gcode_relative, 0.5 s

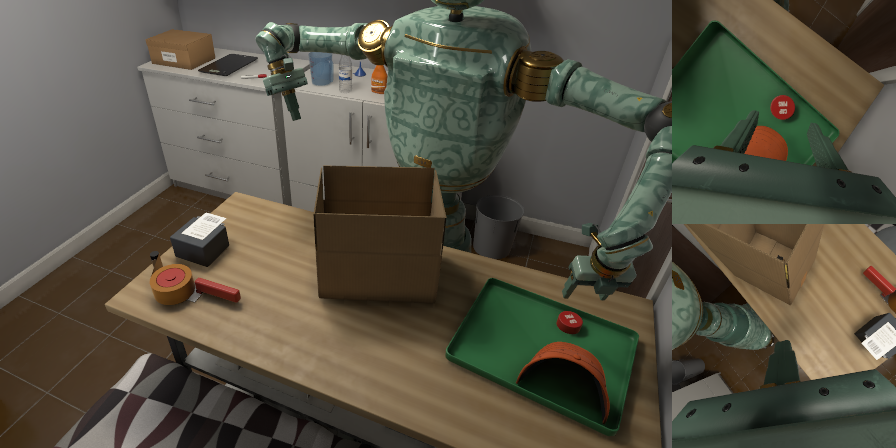R 355 -302 351, 10 42 -90, 97 -23 0, 0. L 312 533 132, -25 -17 -96, -56 83 0, 69. Base. Camera 1260 617 919, -61 -52 -60, -64 77 -2

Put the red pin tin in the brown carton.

T2 G91 G1 X-13.0 Y-3.9 Z-63.0
